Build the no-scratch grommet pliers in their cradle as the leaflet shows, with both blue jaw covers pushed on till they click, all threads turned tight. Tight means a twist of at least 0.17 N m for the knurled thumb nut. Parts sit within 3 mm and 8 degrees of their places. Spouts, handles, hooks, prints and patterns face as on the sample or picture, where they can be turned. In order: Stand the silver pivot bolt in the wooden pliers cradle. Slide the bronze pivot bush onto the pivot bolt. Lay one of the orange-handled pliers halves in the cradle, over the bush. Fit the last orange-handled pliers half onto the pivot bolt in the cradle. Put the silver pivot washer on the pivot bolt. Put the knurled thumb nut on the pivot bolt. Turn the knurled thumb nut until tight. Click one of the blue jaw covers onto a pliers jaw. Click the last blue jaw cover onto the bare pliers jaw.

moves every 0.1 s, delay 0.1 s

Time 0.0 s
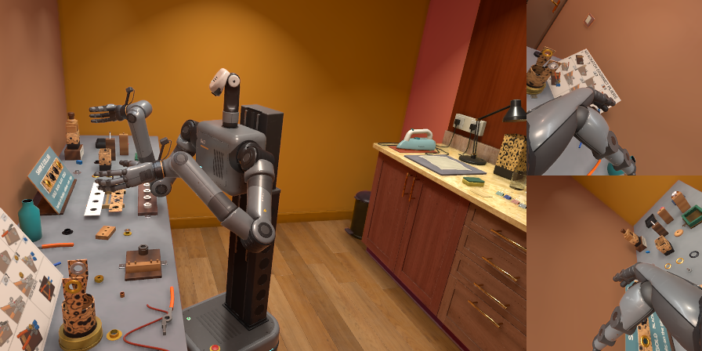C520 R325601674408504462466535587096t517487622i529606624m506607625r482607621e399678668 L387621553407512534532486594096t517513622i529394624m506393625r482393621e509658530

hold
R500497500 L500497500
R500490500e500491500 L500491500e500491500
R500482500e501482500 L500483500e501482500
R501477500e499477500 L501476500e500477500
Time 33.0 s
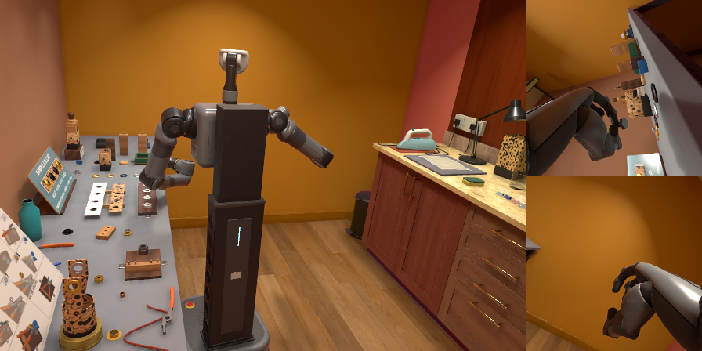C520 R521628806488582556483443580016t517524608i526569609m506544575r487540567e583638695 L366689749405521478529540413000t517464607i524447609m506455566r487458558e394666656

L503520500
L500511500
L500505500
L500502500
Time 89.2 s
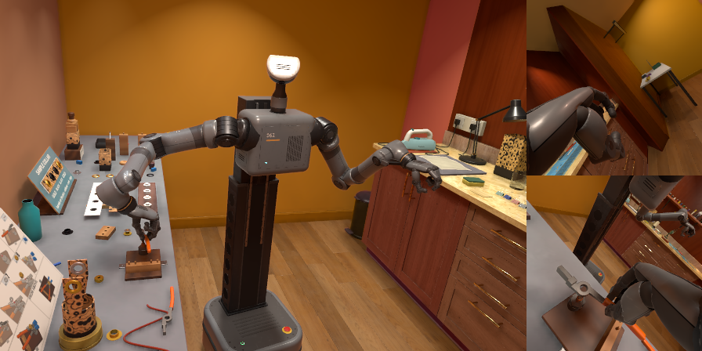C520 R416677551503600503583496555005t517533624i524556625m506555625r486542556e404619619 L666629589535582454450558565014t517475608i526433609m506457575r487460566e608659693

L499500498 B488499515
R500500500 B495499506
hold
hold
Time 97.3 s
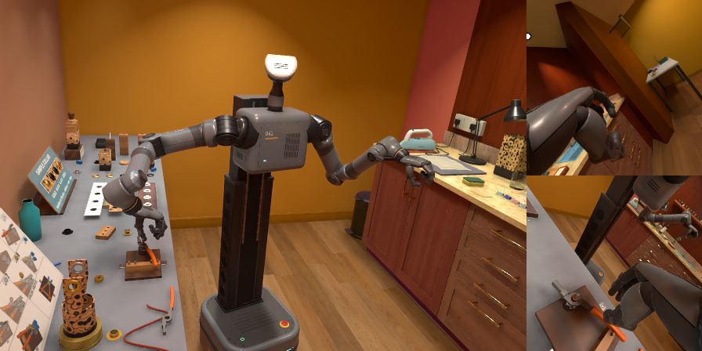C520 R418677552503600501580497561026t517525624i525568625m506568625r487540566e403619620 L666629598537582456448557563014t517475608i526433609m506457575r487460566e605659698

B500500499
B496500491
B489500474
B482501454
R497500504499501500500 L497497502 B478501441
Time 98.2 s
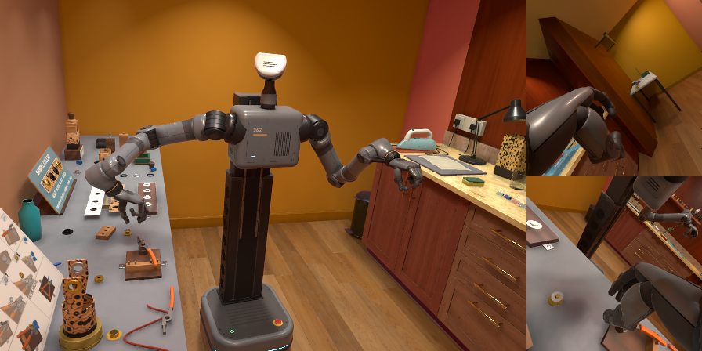C520 R391677586503600499591497542026t517525624i525568625m506568625r487540566e391619658 L643628579527582449462558573014t517475608i526433609m506457575r487460566e605659688

R502500497 L502502499
L502502499
hold
hold
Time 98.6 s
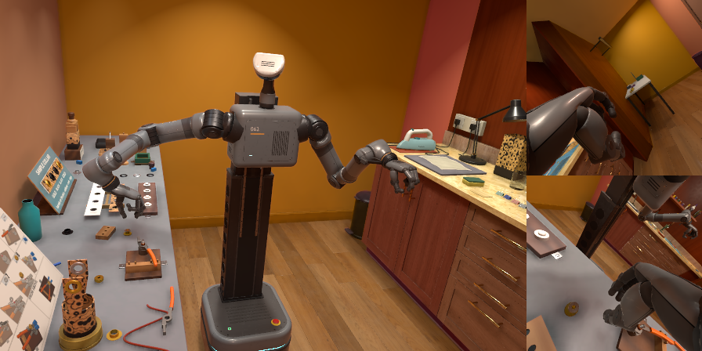C520 R389677589503600499592498540026t517525624i525568625m506568625r487540566e391619659 L642629576525582449464557574014t517475608i526433609m506457575r487460566e605659688

hold
hold
hold
R502500496500504500500m500501500 B500500500
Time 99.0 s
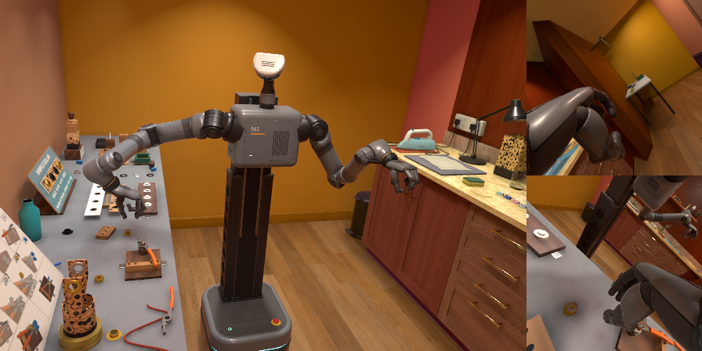C520 R389677589503600499592498540026t517525624i525568625m506568625r487540566e391619659 L642629577526582449464557573014t517475608i526433609m506457575r487460566e605659688

R505499492500508500500t500499500i500501500
R507499489500512500500
R509500486500516500500
R510500484500518500500
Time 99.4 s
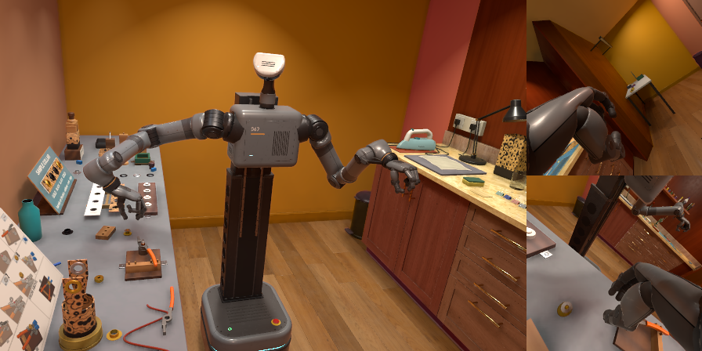C520 R391677586503600499595498530027t517525624i525569625m506569625r487540566e391620659 L642629577525582449464557573014t517475608i526433609m506457575r487460566e605659688

R510500483500518500500
R510500483500518500500
R511500483500518500500
R510500483499519500500e502503504
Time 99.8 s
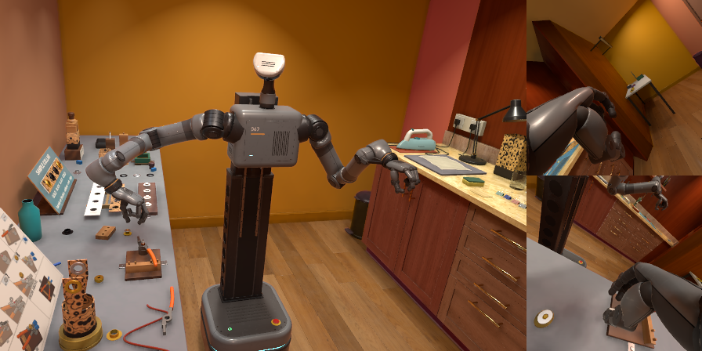C520 R396677578502600499600498499028t517525624i526569625m506569625r487540566e393624660 L642629577525582449464557573014t517475608i526433609m506457575r487460566e605659688

R510500483499519500500
R510499484500518500500
R511500484500518499500
R511500483499519499500
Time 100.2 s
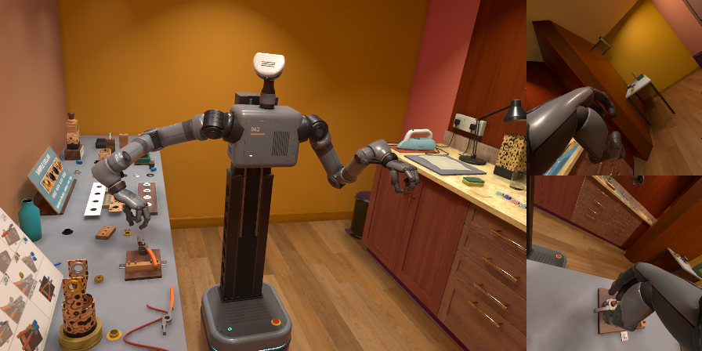C520 R401677571502600499596498471028t517524624i526569625m506569625r487540566e394625662 L642629577525582449464557573014t517475608i526433609m506457575r487460566e605659688

R510500483499519500500
R510499484500518500500
R511499484500518500500
R511500483500518500500
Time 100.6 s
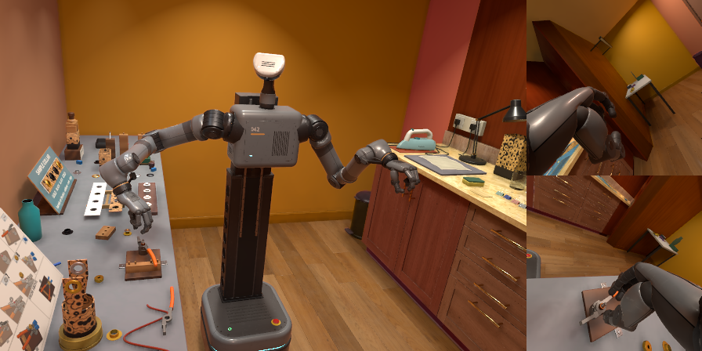C520 R406677564502600498584497445028t517524624i526569625m506569625r487540566e395627663 L642629577525582449464557573014t517475608i526433609m506457575r487460566e605659688

R510500483499518500500e501500502
R510500483499518500500e500498501
R511500484500519500500
R511500484500519500500
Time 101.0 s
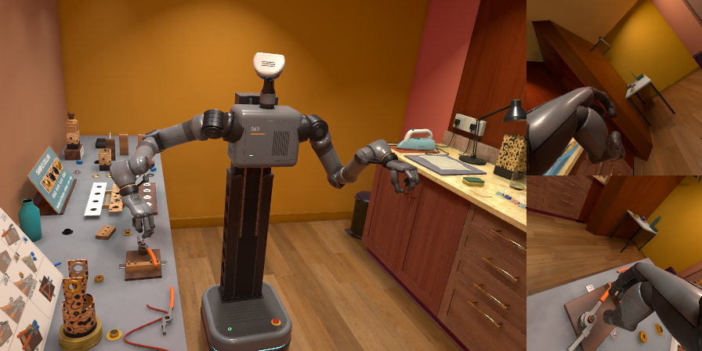C520 R411677557501600497565497424028t517524624i526569625m506569625r487540566e395626663 L642629577526582449464557573014t517475608i526433609m506457575r487460566e605659688

R511499483499518500500
R511499483499518500500
R511500483500518500500
R511500483500519500500
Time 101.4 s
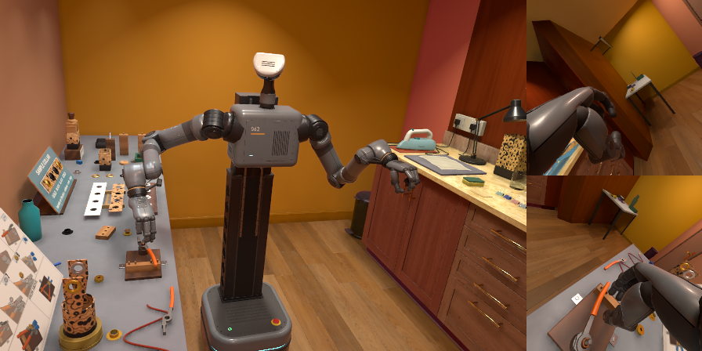C520 R416677549500600497542497409028t517524624i526569625m506569625r487540566e395629660 L642629577525582449464557573014t517475608i526433609m506457575r487460566e605659688

R511500483500519500500
R511500484500518500500
R510500483499518500500
R510499483499519500500
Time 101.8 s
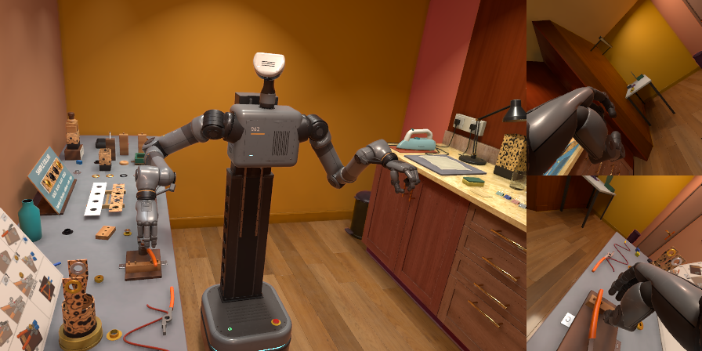C520 R421677542500600497515497401028t517524624i526569625m506569625r487540566e398636654 L642629577525582449464557573014t517475608i526433609m506457575r487460566e605659688

R511500483500519500500
R511500483500518500500
R511500483500518500500
R511500483500518500500
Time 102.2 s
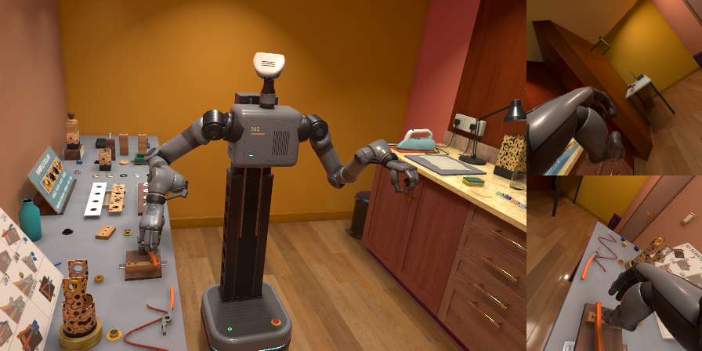C520 R426677535499600497487497401028t517524624i526569625m506569625r487540566e403645645 L642629577526582449464557573014t517475608i526433609m506457575r487460566e605659688

R511500483500518500500
R511500483500518500500
R511500483500518500500e512510470
R511499483500518501500e513508469
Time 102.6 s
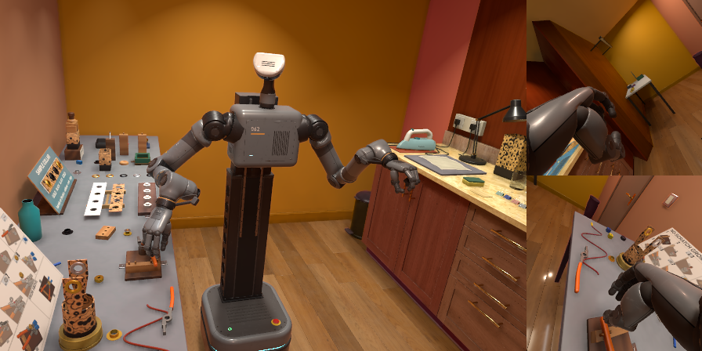C520 R430677529499600497463497407028t517524624i526569625m506569625r487540566e408649636 L642629577526582449464557573014t517475608i526433609m506457575r487460566e605659688

R510499483500519501500e516509468
R511500483500519500500e518508468
R511500483500518500500
R511500482500518500500
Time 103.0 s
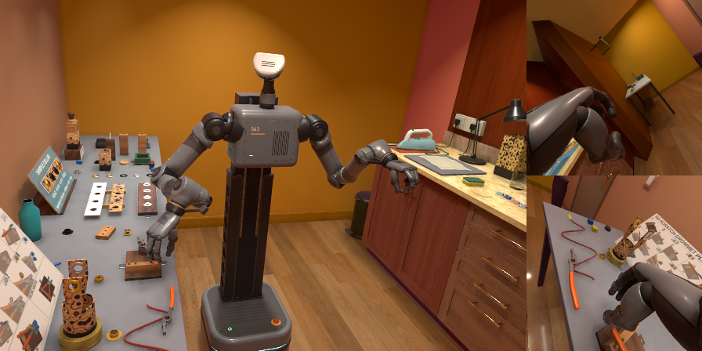C520 R435677522497600498438497422028t517524624i526569625m506569625r487540566e415653622 L642629577526582449464557573014t517475608i526433609m506457575r487460566e605659688

R510500483500518500500
R511500483500518500500
R511500483500518501500
R510499483499518501500
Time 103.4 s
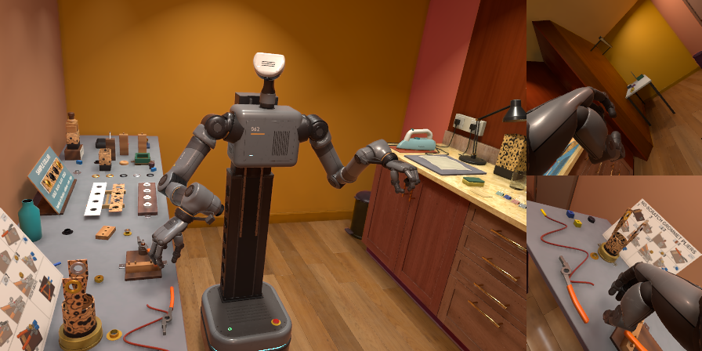C520 R440677514497600499419497442028t517524624i526569625m506569625r487540566e426655609 L642629577526582449464557573014t517475608i526433609m506457575r487460566e605659688

R510499483499518500500
R510501483500518500500
R511505483500518500500
R510516484500517500500
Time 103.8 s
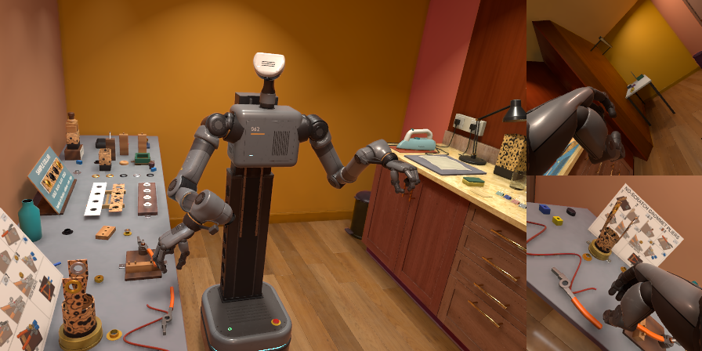C520 R445677507497600499406496467028t517524624i526569625m506569625r487540566e438653597 L642629577526582449464557573014t517475608i526433609m506457575r487460566e605659688

R508526487500514501500
R505527492499508500500
R502522497499503500500
R499514500e499501501
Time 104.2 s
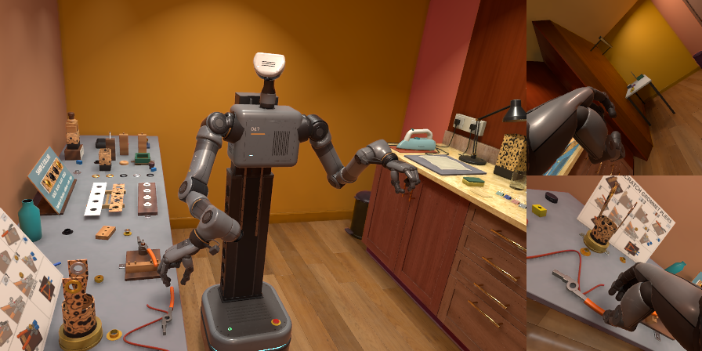C520 R449688501496600500401496487028t517524624i526569625m506569625r487540566e449651591 L642629577525582449464557573014t517475608i526433609m506457575r487460566e605659688

R499507501
R500503500
hold
R500500500
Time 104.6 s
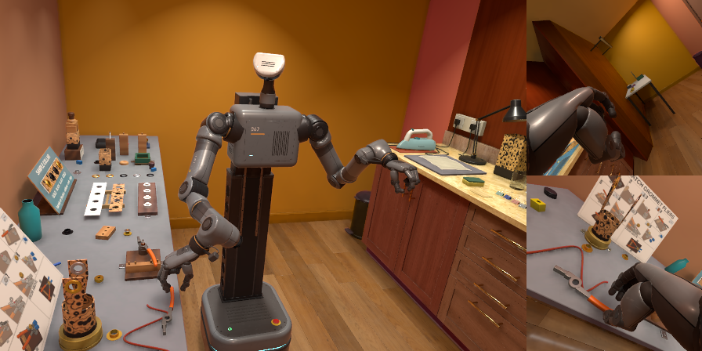C520 R448691502496600500401496487028t517524624i526569625m506569625r487540566e448652591 L642629577525582449464557573014t517475608i526433609m506457575r487460566e605659688

hold
hold
hold
R497503495
R495507490500501500500
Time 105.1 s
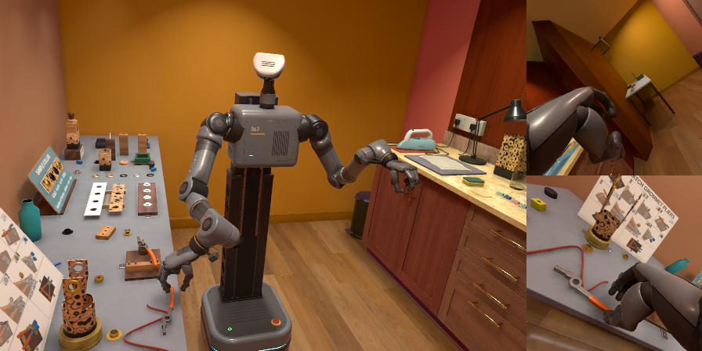C520 R448691501496600499401496487028t517524624i526569625m506569625r487540566e448651591 L642629577525582449464557573014t517475608i526433609m506457575r487460566e605659688

R494511488
R495515488500501500500
R497515493
R499513498
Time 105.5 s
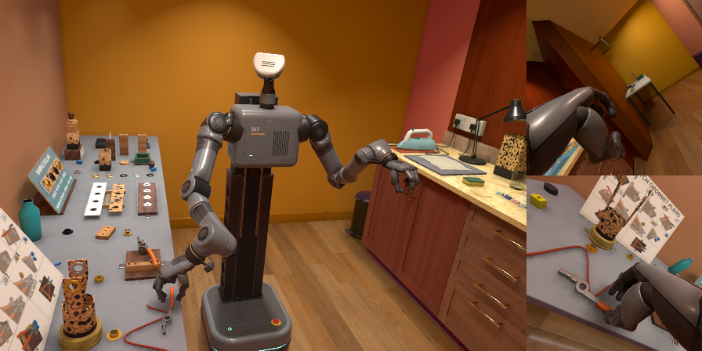C520 R446697496496600500401496489028t517524624i526569625m506569625r487540566e451648587 L642629577525582449464557573014t517475608i526433609m506457575r487460566e605659688

R500512500
R500511500
R500507500
hold
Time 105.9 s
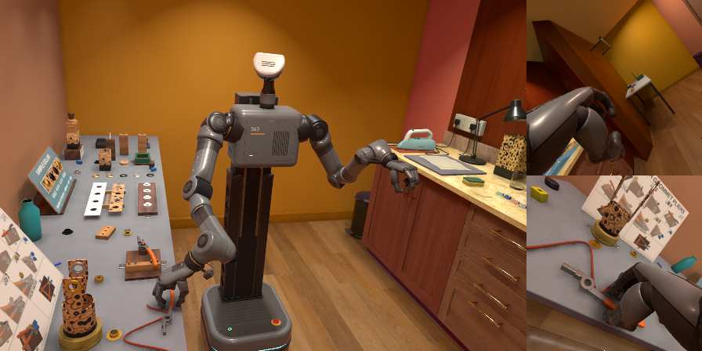C520 R446701496496600500401496489028t516525623i526569625m506569625r487540566e453649587 L642629577525582449464557573014t517475608i526433609m506456575r487460566e605659688

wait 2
Rt500505500i499493499m500494499
hold
Rm500495500
Rt501505500i500496500m500496500
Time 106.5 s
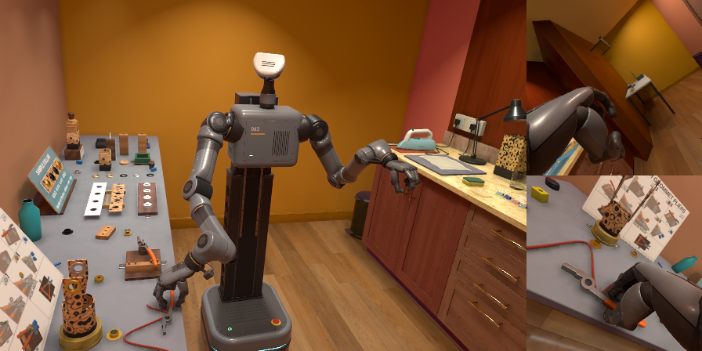C520 R446701496496600499401496489021t516527624i525564624m506565624r487540566e452649587 L642629577525582449464557573014t517475608i526433609m506456575r487460566e605659688

Rt501505500i500496500m500496500
Ri500496500m500495500
Rt500505500i500496500m500495500
Rt500506500i500496500m500495500
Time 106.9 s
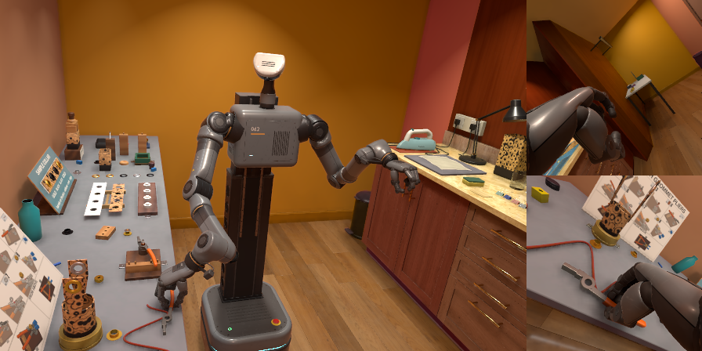C520 R446701496496600499401496489011t517531624i525559624m506559624r487540566e453649587 L642629577525582449464557573014t517475608i526433609m506457575r487460566e605659688

Rt500506500i500496500m500495500
Rt500505498i500499499m500499499
R499502501t501511496i500496498m500496497r500500498
Rt502518493i499493497m500493496r500500497
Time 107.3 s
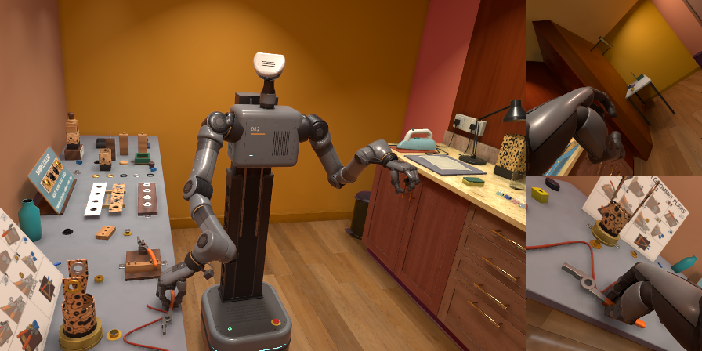C520 R446701496496600499401496489008t517533624i524558625m506557625r487540566e452649587 L642629577525582449464557573014t517475608i526433609m506457575r487460566e605659688

Rt502519493i499491497m500492496
Rt502518494m500492496r500500497
Rr500500497
hold
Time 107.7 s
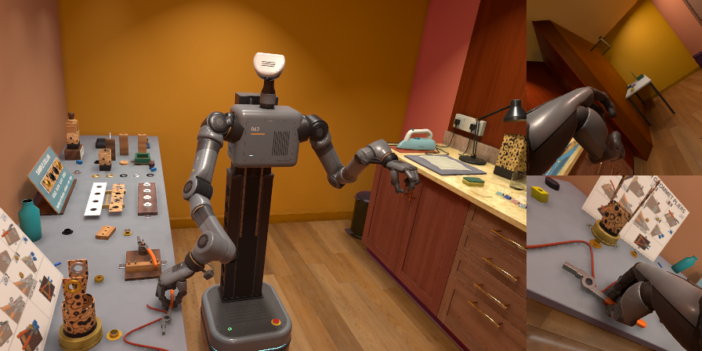C520 R446702496496600500401496489006t517535623i524557624m506556624r487540562e452649587 L642629577525582449464557573014t517475608i526433609m506457575r487460566e605659688

Rr500500497
R500498500
R500493500
R500485499r500501498
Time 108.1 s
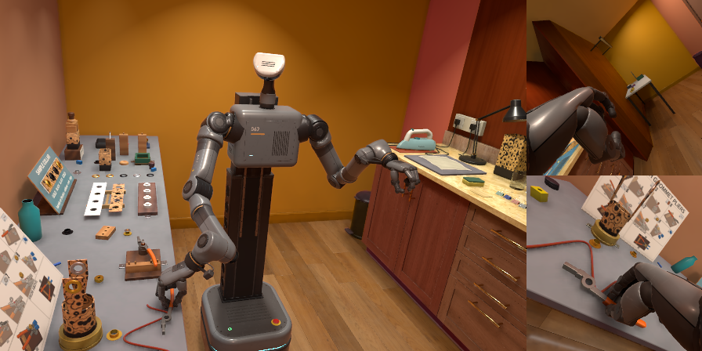C520 R446701496496600500401496489006t517535623i524557624m506556624r487540559e452649588 L642629577525582449464557573014t517475608i526433609m506457575r487460566e605659688

R500476500
R498466500500498500500
R495458499500494500500r500501499
R492460499500489500500e479496502
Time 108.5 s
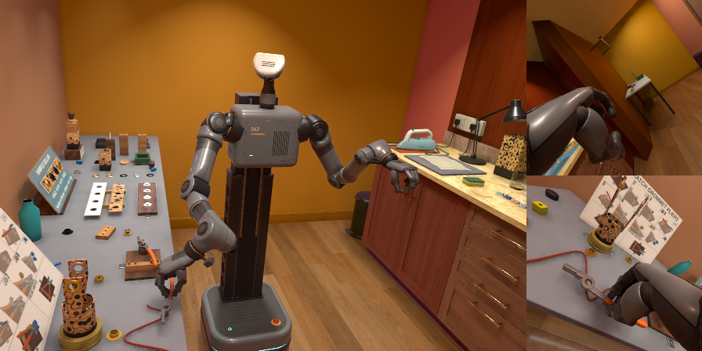C520 R446689496496600500401496486006t517535623i524557625m506556624r487541558e450648587 L642629577525582449464557573014t517475608i526433609m506457575r487460566e605659688

R489470499500485500500
R488482498500482500500
R487491498500482500500
R488497498500482500500
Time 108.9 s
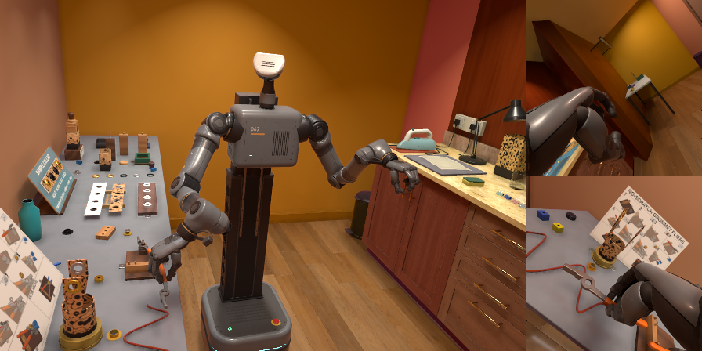C520 R441678495496600498407496463006t517535623i524557625m506556624r487542557e441648590 L642629577525582449464557573014t517475608i526433609m506457575r487460566e605659688

R488499499500481500500
R487500500500481499500
R487500500500482499500
R488500500500482500500
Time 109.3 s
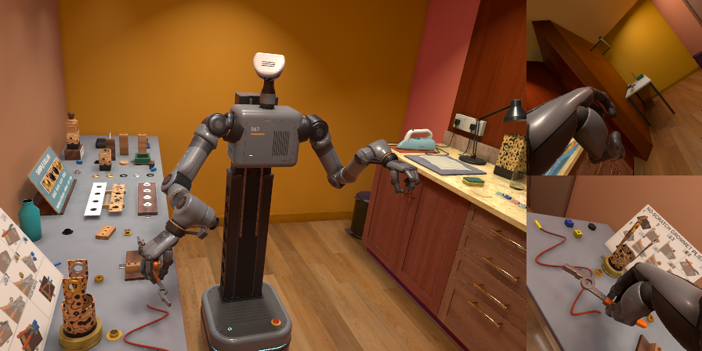C520 R435678494497600498423497436006t517535623i524557625m506556624r487542557e429648597 L642629577525582449464557573014t517475608i526433609m506457575r487460566e605659688

R488499501500482500500
R488500502500482500500
R489500503499482499500
R489500504499482499500e480494516
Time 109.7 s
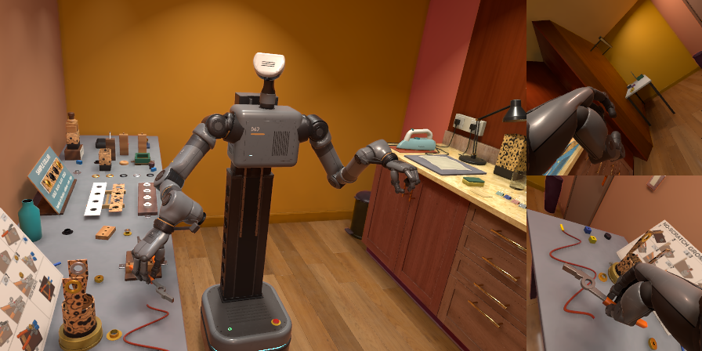C520 R430678494498600497444496417006t517535623i524557625m506556624r487542557e421647603 L642629577525582449464557573014t517475608i526433609m506457575r487460566e605659688

R489499504500482500500
R489499505500481500500
R489500506500481500500
R490500507500482500500
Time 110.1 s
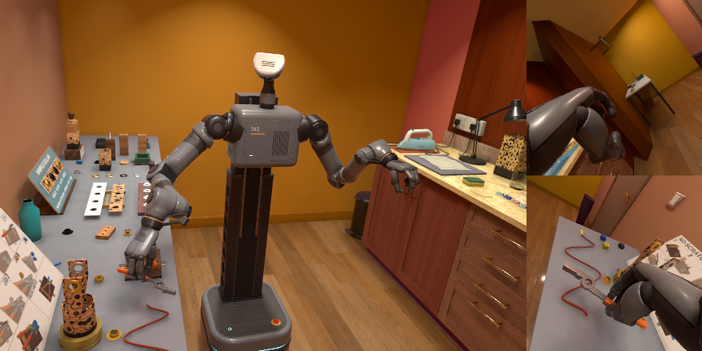C520 R425678496499600497470496405006t517535623i524557625m506556624r487542557e413644609 L642629577525582449464557573014t517475608i526433609m506457575r487460566e605659688

R490499508500482499500
R490499509500482499500
R490499509500482500500
R491500510500482500500t502517494i499490496r500501499
